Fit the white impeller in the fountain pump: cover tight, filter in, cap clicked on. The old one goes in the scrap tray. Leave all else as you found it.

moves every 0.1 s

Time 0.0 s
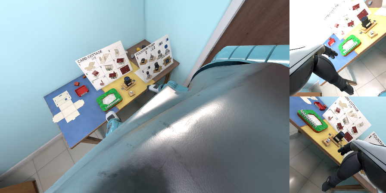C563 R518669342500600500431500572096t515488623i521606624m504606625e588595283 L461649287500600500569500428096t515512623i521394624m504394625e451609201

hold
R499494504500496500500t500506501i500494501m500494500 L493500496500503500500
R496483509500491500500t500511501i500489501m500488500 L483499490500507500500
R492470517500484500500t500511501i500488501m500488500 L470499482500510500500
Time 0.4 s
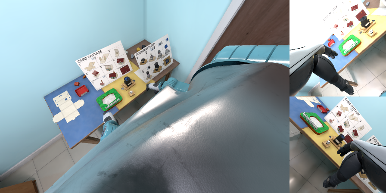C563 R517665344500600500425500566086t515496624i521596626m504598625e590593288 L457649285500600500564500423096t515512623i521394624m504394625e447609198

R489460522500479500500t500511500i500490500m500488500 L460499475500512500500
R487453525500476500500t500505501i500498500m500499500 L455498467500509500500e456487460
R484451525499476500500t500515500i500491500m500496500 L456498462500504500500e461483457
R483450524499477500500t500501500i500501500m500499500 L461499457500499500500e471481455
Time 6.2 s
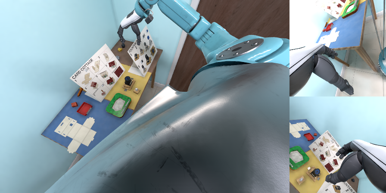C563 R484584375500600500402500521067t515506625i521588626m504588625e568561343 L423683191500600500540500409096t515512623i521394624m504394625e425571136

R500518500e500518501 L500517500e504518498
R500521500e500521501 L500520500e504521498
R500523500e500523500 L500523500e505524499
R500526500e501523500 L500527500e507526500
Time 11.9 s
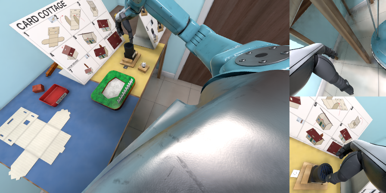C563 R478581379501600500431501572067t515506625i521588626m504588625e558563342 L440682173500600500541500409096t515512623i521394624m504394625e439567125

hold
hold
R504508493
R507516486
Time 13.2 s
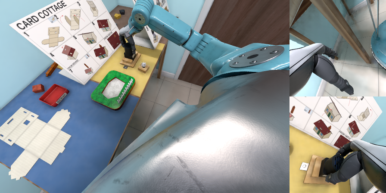C563 R481593374501600500431501572067t515506625i521588626m504588625e564568338 L441682173500600500541500409096t515512623i521394624m504394625e439567125

hold
Ri500497500m500495500
Rt500502500i500497500m500495500
Ri500497500m500495500
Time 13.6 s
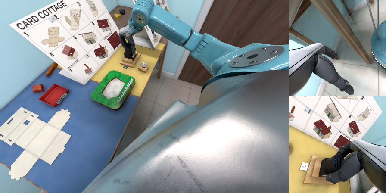C563 R481593375501600500431501572059t515508625i521584626m504581625e564568338 L441682173500600500541500409096t515512623i521394624m504394625e439567125

Rt500502500i500496500m500495500
Rt500502500i500496500m500495500
Rt500503500i500496500m500498500
Ri500495500m500500499
Rt500503500i500495500
Rt500504500i500497500
Ri500499499
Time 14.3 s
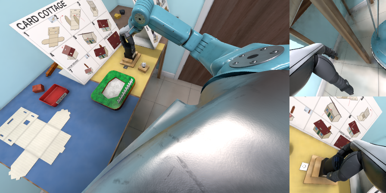C563 R481593375501600500431501572051t515512625i521577626m504578625e564568338 L441682173500600500541500409096t515512623i521394624m504394625e439567125

Rt500500499
Rt500507499i500492499m500498500
Rt501516497i500487498m500495499
Rt501522496i499483497m500493499
R500495500m500493499
R500487500t501522496i499482497m500492499
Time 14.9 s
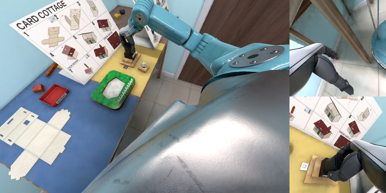C563 R481592374501600500431501572046t515515624i521576625m504577625e564568338 L441682173500600500541500409096t515512623i521394624m504394625e439567125

R500475500
R501468500
R504470503500497500500
R510479507500491500500
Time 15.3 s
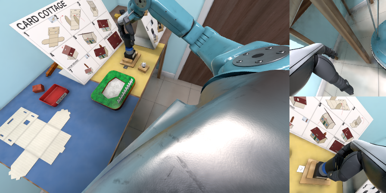C563 R482580375500600500429500570045t515515624i521575626m504577625e562564341 L441682173500600500541500409096t515512623i521394624m504394625e439567125

R516492506500491500500
R518504497500498500500
R525516496500504500500
R536524505500508500500
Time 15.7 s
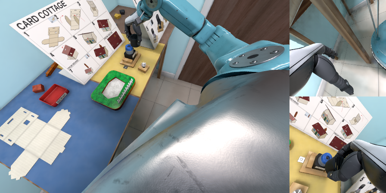C563 R491583376500600500427500569045t515515624i521575626m504577625e571562339 L441682173500600500541500409096t515512623i521394624m504394625e439567125

R542530516499507500500
R539536521
R529539518500501500500
R517538511
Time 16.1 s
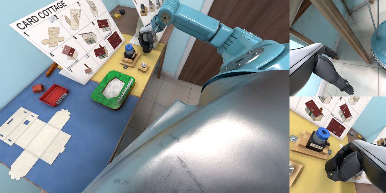C563 R505597382500600499431501572045t515515624i521575626m504577625e586560333 L440682173500600500541500409096t515512623i521394624m504394625e439567125

R507532504
R501523501
R500514500
R500506500
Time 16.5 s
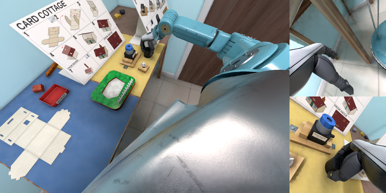C563 R507607384500600500431500572045t515515624i521575626m504576625e587563331 L441682173500600500541500409096t515512623i521394624m504394625e439567125

hold
hold
R500501500500501500500t501517497i500488497m501494498
Rt500506500i500496500m500498500
R499501500500502500500t500499500i500501500m500501500
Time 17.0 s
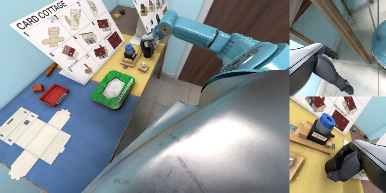C563 R506607384500600500432500573047t515514624i522575626m504577625e587563331 L441682173500600500541500409096t515512623i521394624m504394625e439567125

R499499500t500499500i500502500m500502500
R500492500500499500500t500499500i500502500m500502500
R500483500500498500500t500499500i500502500m500503500
R500471499500500500500t500495500i500507500m500505500
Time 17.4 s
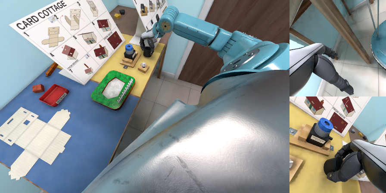C563 R506602383500600500431500573052t515512624i521578626m504580625e587561332 L441682173500600500541500409096t515512623i521394624m504394625e439567125

R498463498500505500500t500496500
R490461490499515500500t500498500m500503500
R481465482499525499500
R474471475500531499500t500501500
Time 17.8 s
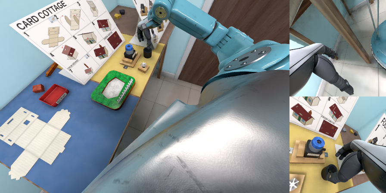C563 R501587378500600499453501588059t515509624i522584626m504584625e581561335 L440682173500600500541500409096t515512623i521394624m504394625e439567125

R470477472500533500500
R467480472500531500500e439508515
R467482476500524500500e446492516
R475486490501507499500e471483512
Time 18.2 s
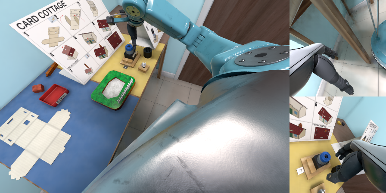C563 R488579368500600500489500599059t515510624i522584626m504584625e558563342 L441682173500600500541500409096t515512623i521394624m504394625e439567125

R484492506501493499500e493483508
R487503517e498491504
R486513520499499500500
R488522514499506500500
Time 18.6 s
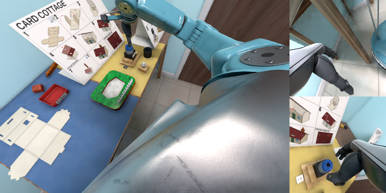C563 R482581374501600499484501599059t515510624i522584626m504584625e554559344 L441682173500600500541500409096t515512623i521394624m504394625e439567125

R492526506500511501500
R497524501501509501500
R499517500
R500509500
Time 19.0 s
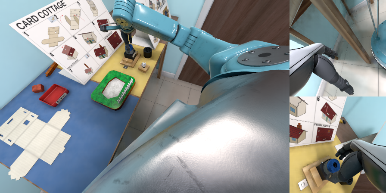C563 R481589375500600500494500600059t515510624i522584626m504584625e552564342 L441682173500600500541500409096t515512623i521394624m504394625e439567125

hold
hold
hold
Rt500505500i500495500m500495500
hold
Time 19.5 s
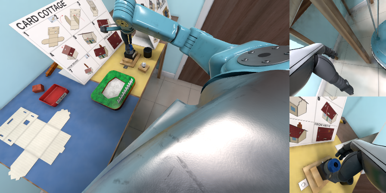C563 R481590375500600500494500600054t515512624i521581626m504581625e552564342 L441682173500600500541500409096t515512623i521394624m504394625e439567125

Rt500505500i500495500m500495500
Rt500504500i500495500m500495500
Rt500504500i500495500m500495500
Rt500504500i500494500m500495500
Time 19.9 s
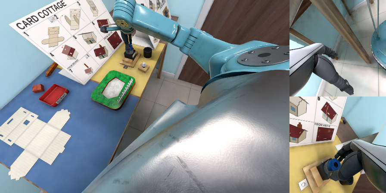C563 R481590375500600500494500600043t515517624i521575626m504575625e552564342 L441682173500600500541500409096t515512623i521394624m504394625e439567125

Rt500504500i500494500m500495500
Rt500504500i500494500m500495500
Rt500504500i500494500m500495500
Rt500499500i500496500m500495500
Rt500503499m500500499
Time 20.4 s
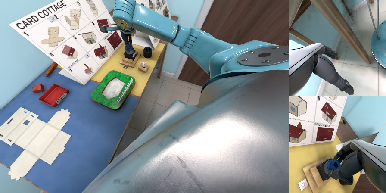C563 R481590375500600500494500600035t515519625i522569626m504569626e552564342 L441682173500600500541500409096t515512623i521394624m504394625e439567125

Rt501508498i499495498m500499499
Rt501513498i499493498m500498499
Ri499492498m500497499
R500495500m500496499
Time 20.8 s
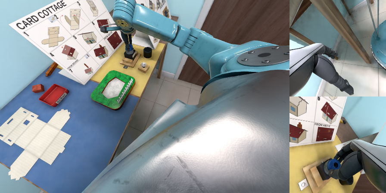C563 R481590375500600500494500600033t515521624i521569626m504570625e552564342 L441682173500600500541500409096t515512623i521394624m504394625e439567125

R500487500
R494482500500505500500
R484483500500513500500
R470493501500520500500
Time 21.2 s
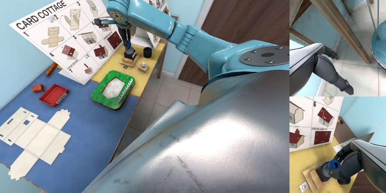C563 R478584375500600500502500600033t515521624i521568626m504569625e545562343 L441682173500600500541500409096t515512623i521394624m504394625e439567125

R457508502500525500500e438493493
R456525502500525499500e441495487
R465540501501521499500e453504483
R479547500501515500500e470512483
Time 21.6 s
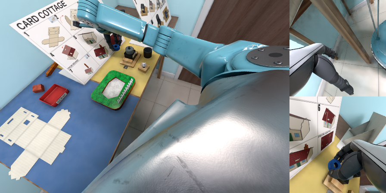C563 R461593376501600499536500593033t515521624i521568626m504569625e522561338 L441682173500600500541500409096t515512623i521394624m504394625e439567125

R490544500501509501500
R497535501500505501500
R500525500
R500515500
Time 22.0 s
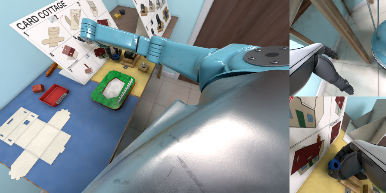C563 R459608376500600499545501589033t515521624i521568626m504569625e517567334 L441682173500600500541500409096t515512623i521394624m504394625e439567125

R500507500
R500502500501500500500
Rt500511498i500492498
hold
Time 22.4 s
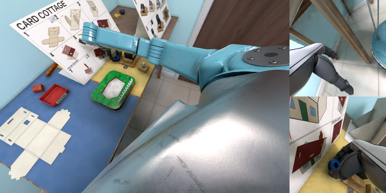C563 R458610376500600500544500590033t515521624i521568626m504569625e518567333 L441682173500600500541500409096t515512623i521394624m504394625e439567125

Rt500506499i500496499m500498500
R500500500500501500500t501500500i499500500m500499500
R500500500500502500500t500499500i500501500m500501500
Rt500499500i500502500m500502500
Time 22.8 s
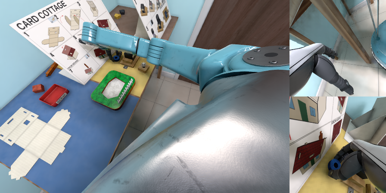C563 R458610376500600500546500589035t515519624i521569626m504570625e517567333 L441682173500600500541500409096t515512623i521394624m504394625e439567125

R500496500t500498500i500502500m500503500
R501487500500499500500t500497500i500503500m500503500
R501475501500501500500t500492500i500510500m500508500
R502464501500506500500t500494500i500510500m500509500e495481507
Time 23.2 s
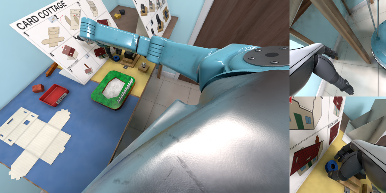C563 R459604376500600500546500589044t515516624i521574626m503575625e517565334 L440682173500600500541500409096t515512623i521394624m504394625e439567125

R504462499500511500500e497464514
R511469499500514500500e504451520
R517477500499517500500m501501500e507450518
R519480500499518500500e506455512
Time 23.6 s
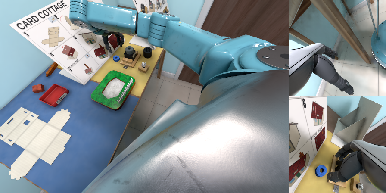C563 R463591376500600501562500578054t515512624i521581626m504581625e518548341 L441682173500600500541500409096t515512623i521394624m504394625e439567125

R525482500499523500500e508457509
R535485500499531500500e511457507
R538493500499535500500e510466505
R533502500499534500500e506479502
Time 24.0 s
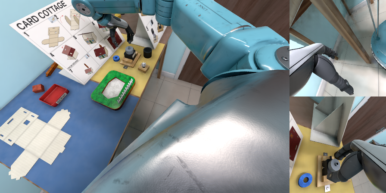C563 R476585375499600501588500547054t515512624i521581626m504581625e522531344 L440682173500600500541500409096t515512623i521394624m504394625e439567125

R521512499499525499500e501494500
R509519500500514499500e496500498
R502522500e494503498
R500519500500501500500e495501498
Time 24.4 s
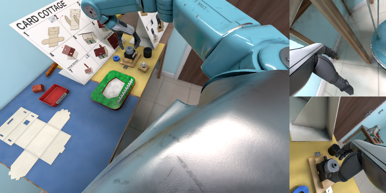C563 R481592375500600500597500524054t515512624i521581626m504581625e522530343 L441682173500600500541500409096t515512623i521394624m504394625e439567125

R500513500e497501499
Re498500500
hold
hold
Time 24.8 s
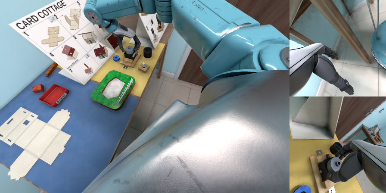C563 R481595375500600500597500524054t515512624i521581626m504581625e521530343 L441682173500600500541500409096t515512623i521394624m504394625e439567125

Rt500501500m500499500
Rt500505500i500495500m500495500
Rt500505500
Rt500505500i500495500m500495500
Rt500504500i500494500m500495500
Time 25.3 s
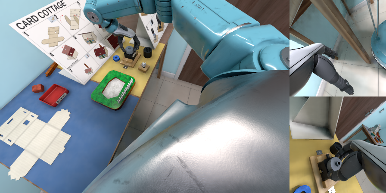C563 R481595375500600500597500524045t515516624i521576626m504576625e521530343 L441682173500600500541500409096t515512623i521394624m504394625e439567125

Rt500504500i500494500m500495500
Rt500504500i500494500m500495500
Rt500505499i500495499m500498499
Rt501516497i500489497m500496498
Rt502527493i499483495m500492497
Rt503529492i499482495m500491497
R500500500500493500500t503529492i499480495m500490498
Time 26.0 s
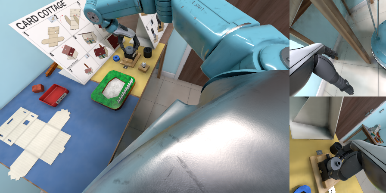C563 R481595375500600500597500524037t515520624i521572625m504572625e521530343 L441682173500600500541500409096t515512623i521394624m504394625e439567125

R500500500500481500500m500490497
R500499500500467500500t502528492
R499500501500456500500t499529491
R499500500500449500500e536485507
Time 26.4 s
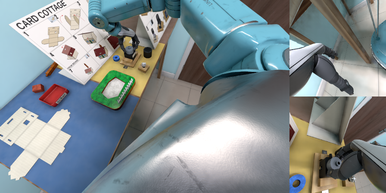C563 R481595375500600500578500562036t518520624i521572626m503571625e529527346 L441682173500600500541500409096t515512623i521394624m504394625e439567125

R499500500499447500500
R499500500499447500500
R500500499500447500500e548497503
R500500499500446500500
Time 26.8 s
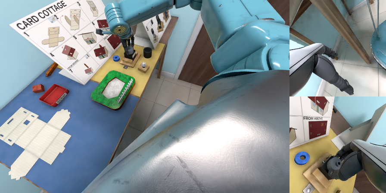C563 R481595375500600500521500598037t515520624i521571626m503572625e547524348 L441682173500600500541500409096t515512623i521394624m504394625e439567125

R500500499499446500500e548501497
R501500499499449501500
R501500500499452501500
R501500500499455500500e524501495
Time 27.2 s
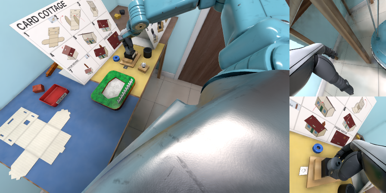C563 R480595375500600500440500580036t515520624i521572626m503572625e565525346 L440682173500600500541500409096t515512623i521394624m504394625e439567125

R501500500499460500500t501528492i499480494
R501500500500465500500
R501500501500467500500
R501500501500467500500e499517502
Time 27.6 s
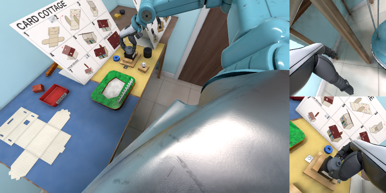C563 R481595374501600500407500537037t514520624i521572626m503572625e569526345 L441682173500600500541500409096t515512623i521394624m504394625e439567125

R501500501500466500500e497525503
R501500501499466500500
R500500501499467500500
R500499501500472500500
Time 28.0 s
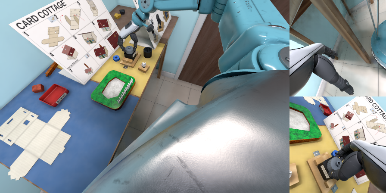C563 R481595374500600500400500494037t515520624i521571626m503572625e566533346 L441682173500600500541500409096t515512623i521394624m504394625e439567125

R500499500500483500500
hold
hold
Rt501527493i499481495m501491498
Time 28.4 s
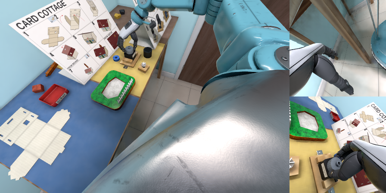C563 R481595374500600500404500474037t515520624i521571626m503572625e563535347 L441682173500600500541500409096t515512623i521394624m504394625e439567125

R500500501500499500500t500513498i500491498m501496499
Rt501500500i500501500m499500500
R500500501500498500500t500499500m500501500
Rt500499500i500502500m500502500
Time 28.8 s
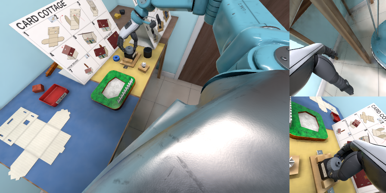C563 R481595374500600500404500472041t515518624i521573626m503573625e563535347 L441682173500600500541500409096t515512623i521394624m504394625e439567125

R500500500500498499500t499499500i500502500m500502500
R500500500500501499500t499497500i500503500m500503500
R500500500500514500500t500495500i500506500m500506500
R500500500500528500500t500497500i500504500m500504500
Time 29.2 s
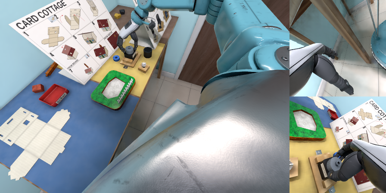C563 R481595374501600500401501484049t515514624i521578626m504578625e564534347 L441682173500600500541500409096t515512623i521394624m504394625e439567125

R500500500500535500500
R500500500500536500500
R499500499500536500500t500501500
R499500499500537500500m501500500
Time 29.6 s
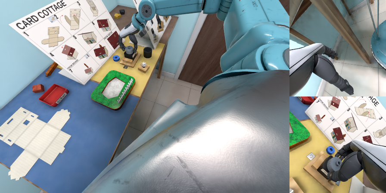C563 R481595374501600500407501536050t515514624i521579626m504579625e570531345 L441682173500600500541500409096t515512623i521394624m504394625e439567125

R499500500500537501500
R500500501500539501500
R499500501500545500500
R499499501500550500500e473497506
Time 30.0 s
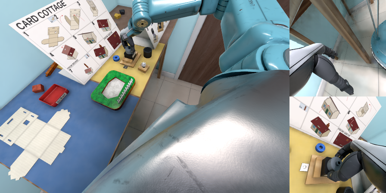C563 R481595374501600499437501578050t515514624i521579626m504579625e567530346 L441682173500600500541500409096t515512623i521394624m504394625e439567125

R499500502501553500500
R500500502501555500500e454497506
R500501501500556500500
R500500501500556499500
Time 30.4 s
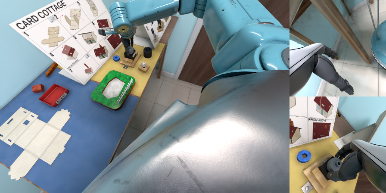C563 R481595375499600500511500599050t515514624i521579626m505579625e550530348 L441682173500600500541500409096t515512623i521394624m504394625e439567125

R501500500500556499500e449505497
R501500499500556499500
R501501499499555499500e453501491
R501502499499553499500e456492488
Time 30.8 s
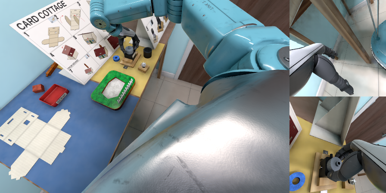C563 R481595375500600500585500553050t515514624i521579626m505579625e530532346 L440682173500600500541500409096t515512623i521394624m504394625e439567125

R500499500500545499500e463491488
R500499500500533500500e475497491
R500500500500518500500
hold
